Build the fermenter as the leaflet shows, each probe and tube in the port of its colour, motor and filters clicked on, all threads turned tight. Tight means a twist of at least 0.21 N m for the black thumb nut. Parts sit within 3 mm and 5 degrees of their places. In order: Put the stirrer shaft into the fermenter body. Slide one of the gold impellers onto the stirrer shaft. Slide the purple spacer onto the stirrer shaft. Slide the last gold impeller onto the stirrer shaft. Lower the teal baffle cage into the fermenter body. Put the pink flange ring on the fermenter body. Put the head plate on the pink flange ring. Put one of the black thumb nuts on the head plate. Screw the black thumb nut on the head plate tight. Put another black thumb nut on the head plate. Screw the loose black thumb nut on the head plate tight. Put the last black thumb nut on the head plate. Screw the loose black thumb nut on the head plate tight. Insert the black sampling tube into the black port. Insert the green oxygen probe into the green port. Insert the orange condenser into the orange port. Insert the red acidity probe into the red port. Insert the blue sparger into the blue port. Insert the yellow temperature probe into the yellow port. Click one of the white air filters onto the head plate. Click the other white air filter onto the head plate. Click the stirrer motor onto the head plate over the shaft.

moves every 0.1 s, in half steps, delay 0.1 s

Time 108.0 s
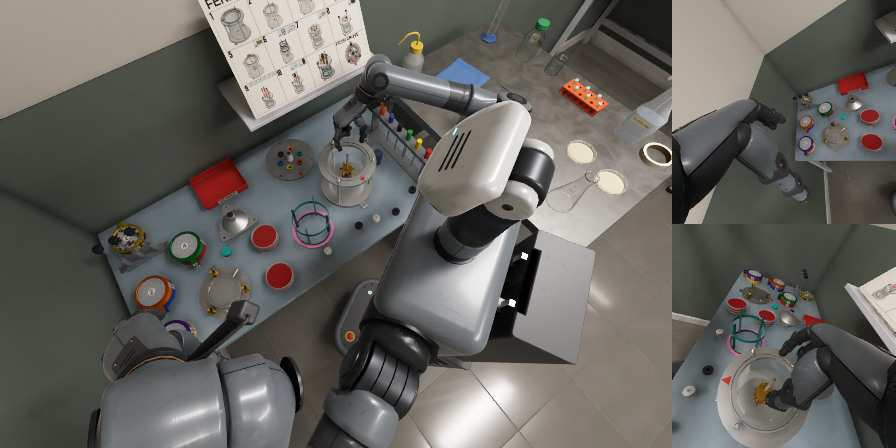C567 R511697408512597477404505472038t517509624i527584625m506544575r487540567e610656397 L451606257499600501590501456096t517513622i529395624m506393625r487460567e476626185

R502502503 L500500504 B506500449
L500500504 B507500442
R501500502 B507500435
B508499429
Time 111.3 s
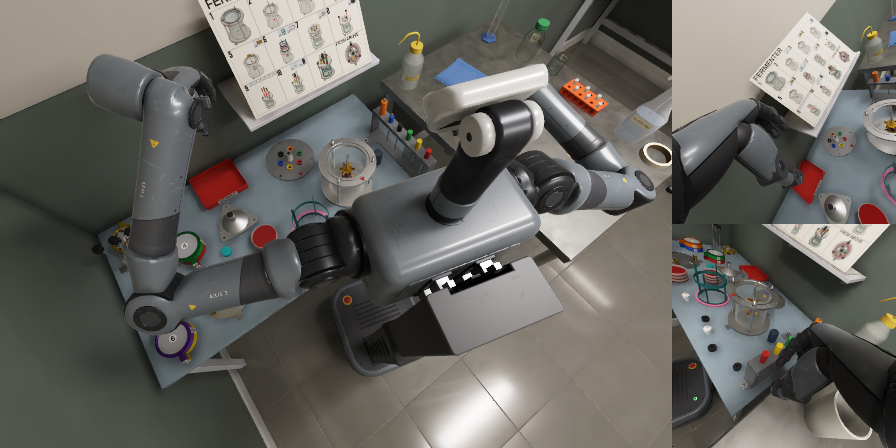C567 R599697416492597475411505546011t517526624i525562625m506544575r487540567e664657339 L432622369500599514501514401061t517493624i527415625m506416625r487460567e422641275

Rt500503500i500499500m500501500r500500499 L483606499511526498500t500492500i499512500m500512500
Rr500500501 L497608495511524498500t500491500i499508500m500506500e549584466
Rt499501501m500500501r500500501 L507608491511522498500t500490500i499506500m500506500
Rt500504499i499496499m500499500 L517606485509522499500t500497500i500502500m500501500
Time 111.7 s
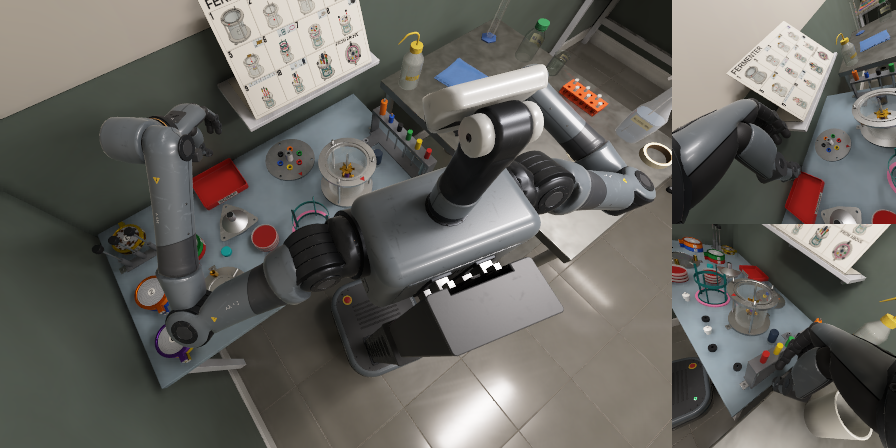C567 R599697416492597475411505546003t517531623i524557624m506544574r487540566e664656339 L428642369505598521483522404039t517484624i526428625m506429625r487460567e431662270

Rt500502500i500501500 L525604483508522498500t500490497i499508498m500508497r500500498
Rt500501500 L530602480508520498500t500497500i500502500m500501500r500500499
L534602480508520498500t500491498i500504499m500504499
L540598476507520496500t501483496i499507498m500506498r500499498
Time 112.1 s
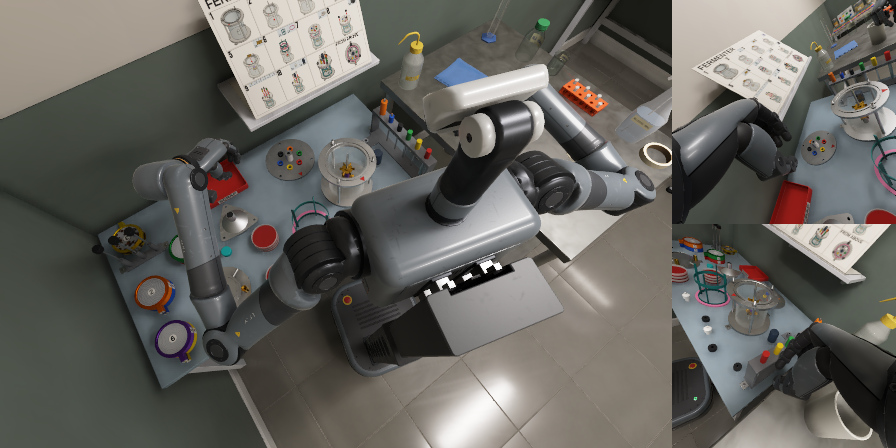C567 R599697416492597475411505546001t517533623i525558624m506543575r487540567e664656339 L432665367510596527468529410024t517475623i525434624m506434624r487460566e445676261

L543594474507520496500t500499500i500499500m500500501r500500501
L547594474507520496500t500505501i500496501m500497501
L549592473505520497500
L551592472505520497500
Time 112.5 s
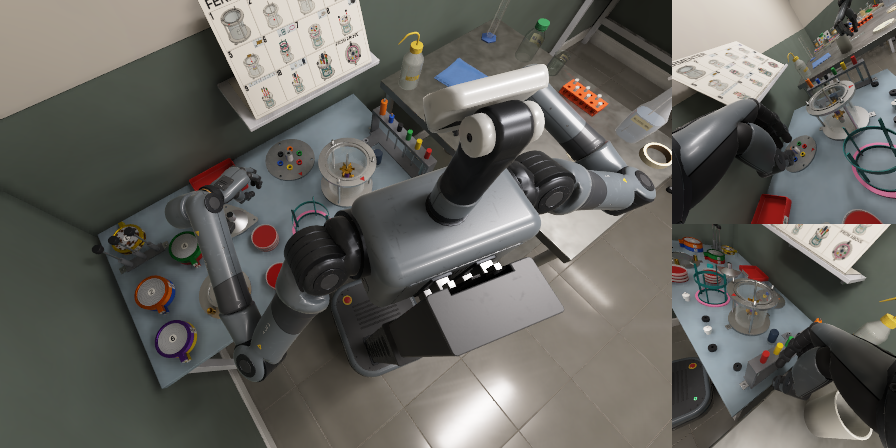C567 R599697416492597475411505546003t517532623i525561625m506543574r487540567e664656339 L441687362517594531456535417011t517465622i525438623m506437624r487460565e460682254

L553590471507520496500m500499500
L554586470507518496500
L556584469506518494500
L553576471504518495500
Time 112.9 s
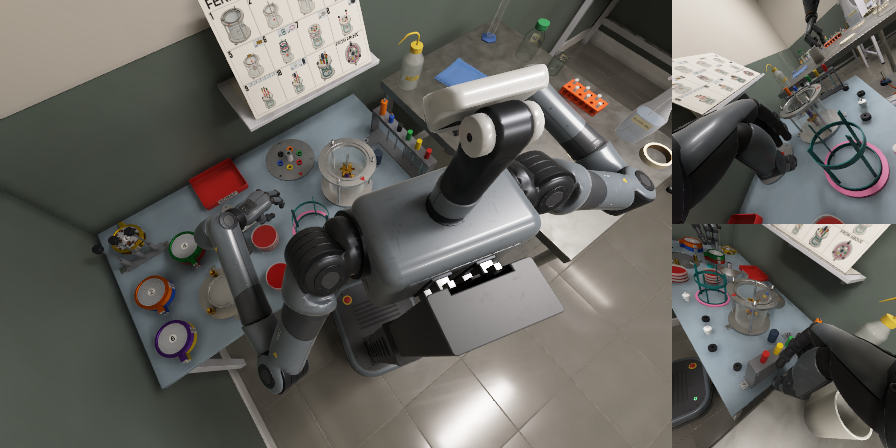C567 R599697416492597475411505546003t517532623i525561625m506543574r487540567e664656339 L454710355525591533444541428023t517473623i525433625m506433624r487460567e472684248

L546568475502516496500
L534550482502512496500
L522530489
L510514494500504500500
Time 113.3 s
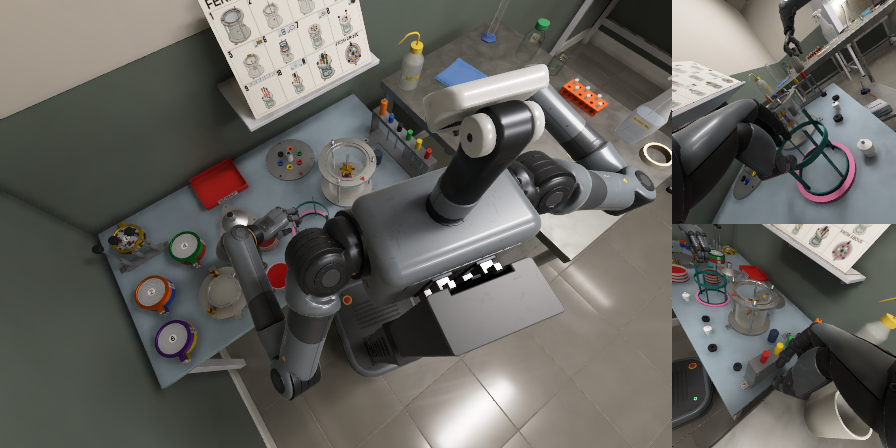C567 R599697416492597475411505546003t517532623i525561625m506543574r487540567e664656339 L464723350531589532438545435023t517473623i525433625m506433624r487460567e478684246

L502504496500502500500
hold
hold
hold
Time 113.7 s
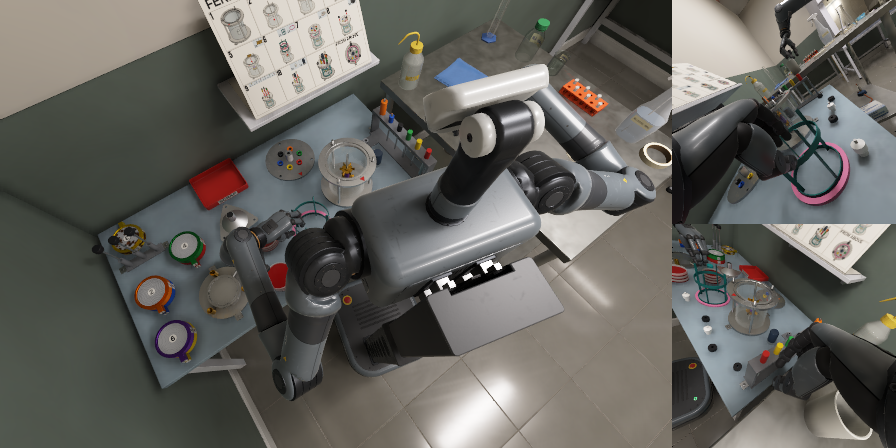C567 R599697416492597475411505546003t517532623i525561625m506543574r487540567e664656339 L466726348532589532437546437023t517473623i525433625m506433624r487460567e478684245

L497516507
L493532511
L493540509
L498538501
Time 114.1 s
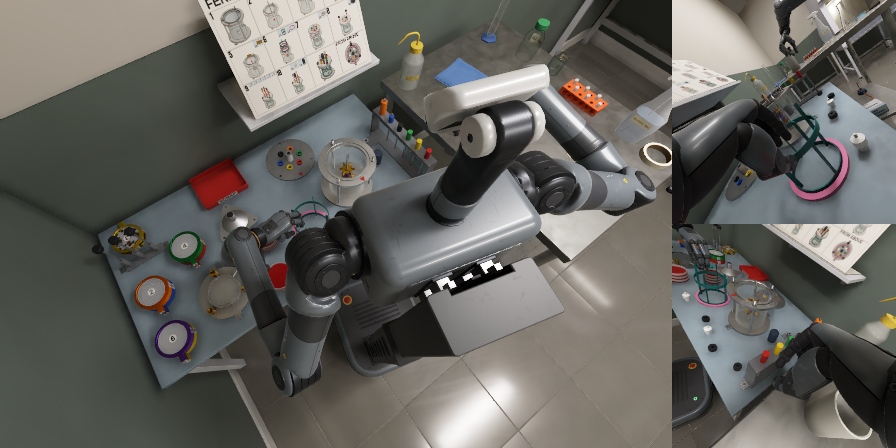C567 R599697416492597475411505546003t517532623i525561625m506543574r487540567e664656339 L465731350532589532437546437023t517473623i525433625m506433624r487460567e478685247

L500524500
hold
hold
Lt500498500i500503500m500503500
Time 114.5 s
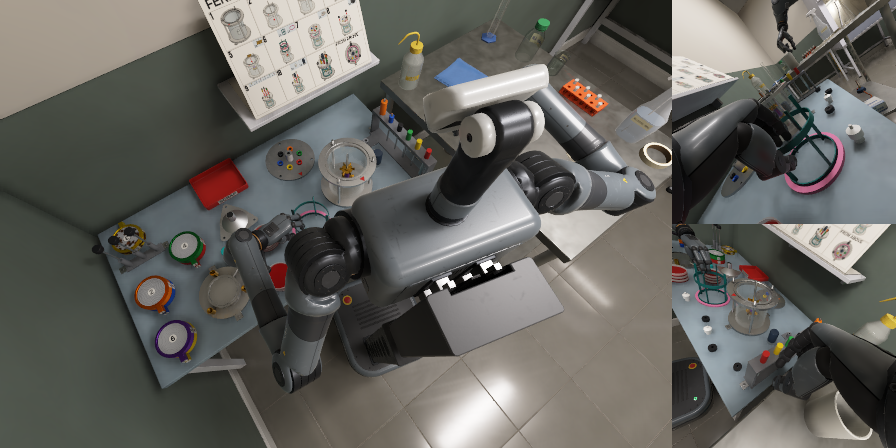C567 R599697416492597475411505546003t517532623i525561625m506543574r487540567e664656339 L465735350532589532437546437023t517473623i525433625m506433624r487460567e478686249

Lt500496500i500505500m500505500
hold
Lt500497500i499505500m500505500
Lt500497500i499505500m500505500
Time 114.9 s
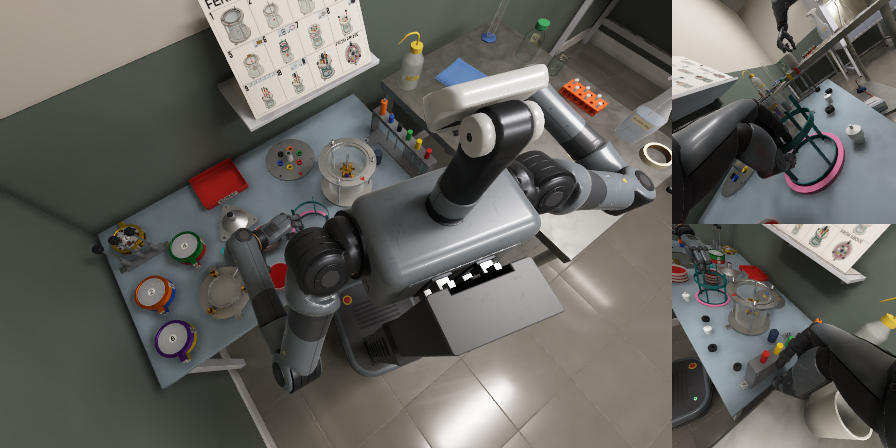C567 R599697416492597475411505546003t517532623i525561625m506543574r487540567e664656339 L465735350532589532437546437016t517470623i525437625m506438624r487460567e478686248

Li499505500m500505500
Lt500497500i499506500m500505500
Lt500497501i499506500m500505500
Lt499497501i499506500m500500499
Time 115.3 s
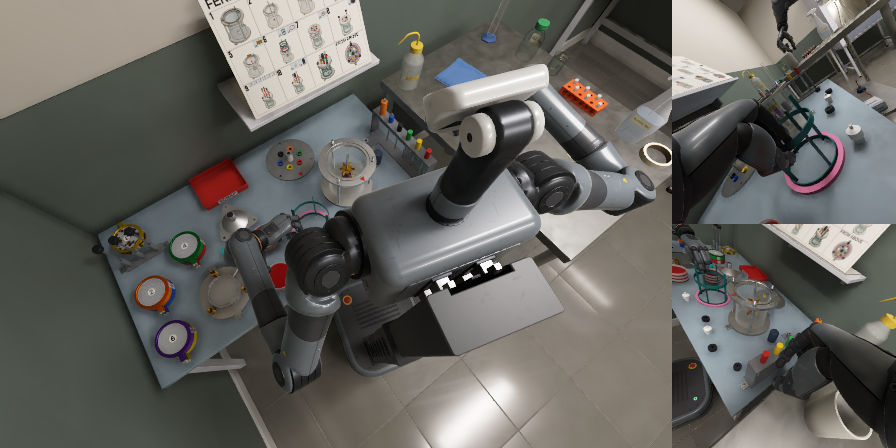C567 R599697416492597475411505546003t517532623i525561625m506543574r487540567e664656339 L465735350532589532437546437007t517467623i524443625m506443625r487460567e478686248

Lt499496500m500499499
Lt500494500m500498500
Lt500493499i500502499
Lt501491497i499507497m500503499
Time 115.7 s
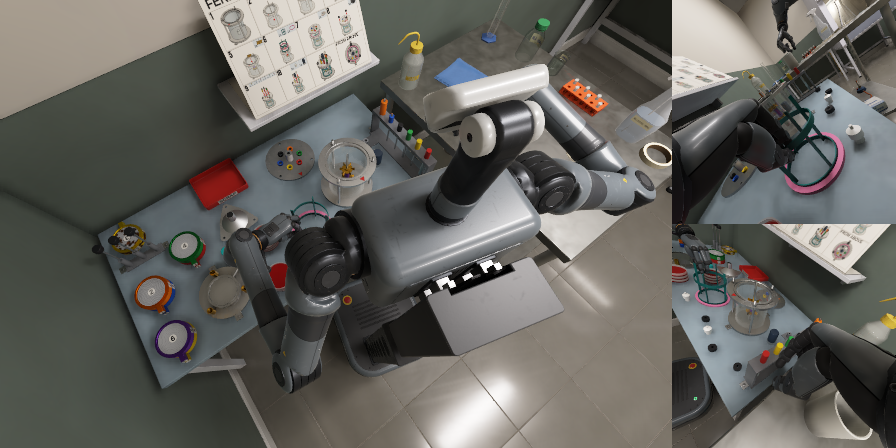C567 R599697416492597475411505546003t517532623i525561625m506543574r487540567e664656339 L465735350532589532437546437002t517464624i524446626m506442624r487460567e478686248

Lt503474488i499517493m500512494r500500498
Lt507460476i498525487m500519488r500500497
L500496500t508457472i498528485m500520488
L499476498t508460475i498527486m500519489r500500497
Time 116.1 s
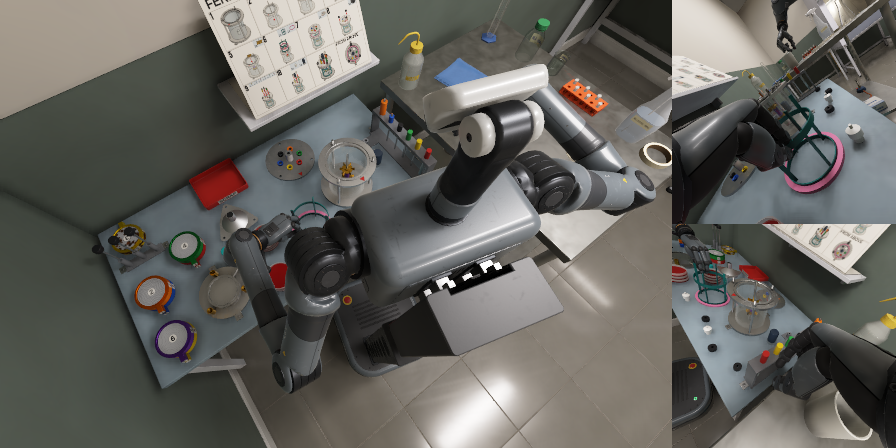C567 R599697416492597475411505546003t517532623i525561625m506543574r487540567e664656339 L465735350532589532437545437000t516459623i524448625m506445623r487460565e478686248

L495452499t507467482i498523489m500516492r500500497
L484434500t506471485i498522490m500514492
L472422503t507469483i498523489m500515491r500500497
L465412516t508464479i498525487m500517489r500500497
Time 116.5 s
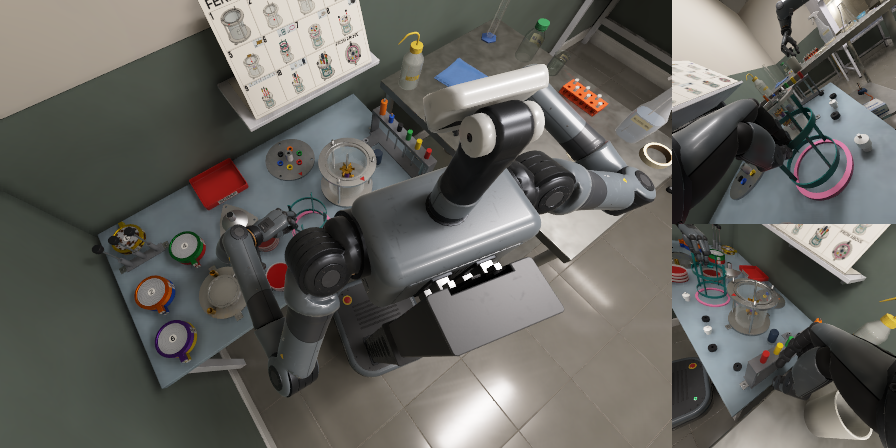C567 R599697416492597475411505546003t517532623i525561625m506543574r487540567e664656339 L462724350532589532437545437000t515460623i524448625m506445624r487460561e476685247

L468408533t509460475i498527485m500519488
L479412550t509459473i498528484m500520487r500499498
L490418562i498528485r500499498
L501424572
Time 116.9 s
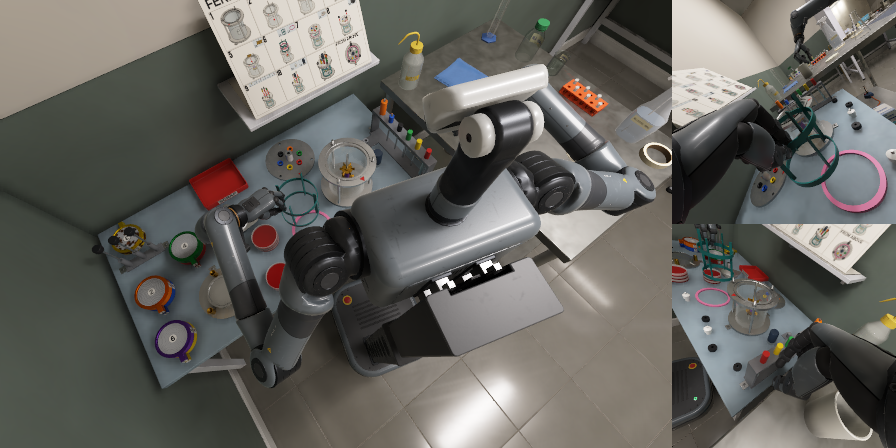C567 R599697416492597475411505546003t517532623i525561625m506543574r487540567e664656339 L457705358532589532437545437000t515459622i524449625m506445624r487459558e466684251

L511430577
L520440581t510459474r500499499
L531446584
L542450582
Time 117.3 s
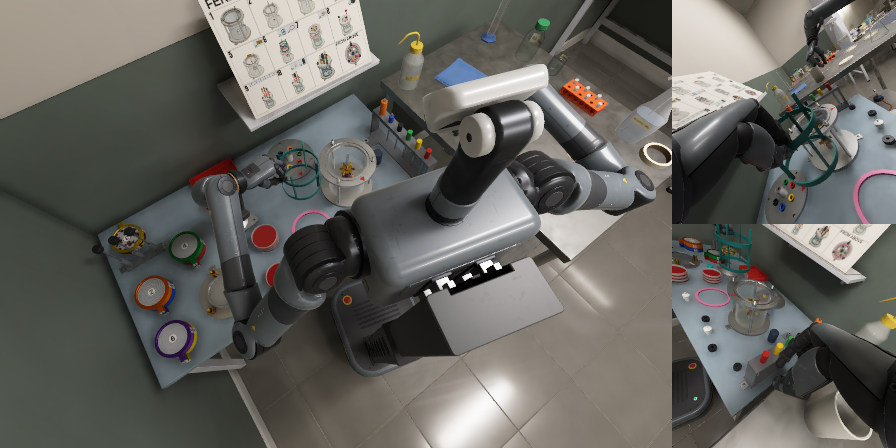C567 R599697416492597475411505546003t517532623i525561625m506543574r487540567e664656339 L459692373532589531437545437000t515459622i524448625m506445624r487459557e454685265

L553456578
L565462570
L576468562e494508564
L589476544e505512551
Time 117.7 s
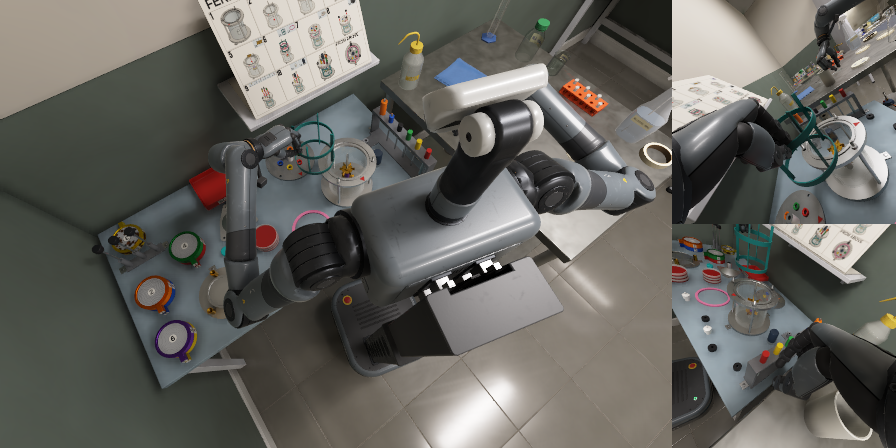C567 R599697416492597475411505546003t517532623i525561625m506543574r487540567e664656339 L472681392532589531437545437000t515459622i524448625m506445624r487458557e447685281

L597486526e512514535
L594500505e520516514
L580512490e525516495
L551528488t511460474i498529484r500499500
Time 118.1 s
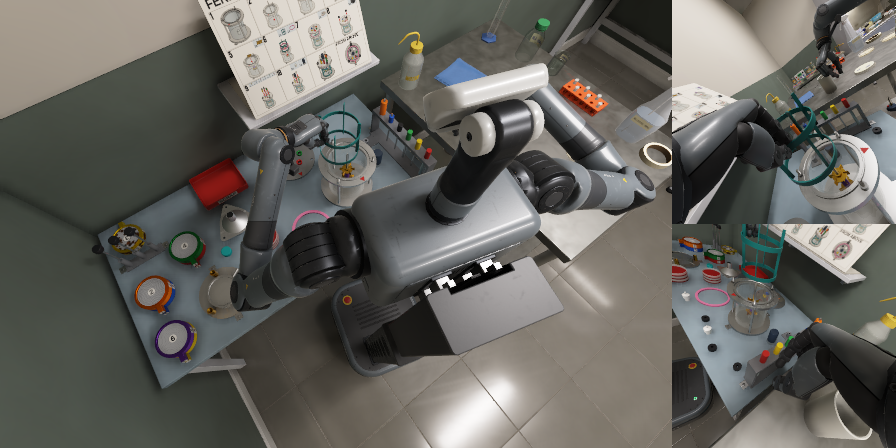C567 R600697416492597475411505546003t517532623i525561625m506543574r487540567e664656339 L492680397532589532437545437000t515459622i524448625m506445624r487458557e448688290

L521540492
L505548497
L502548499
L499528498
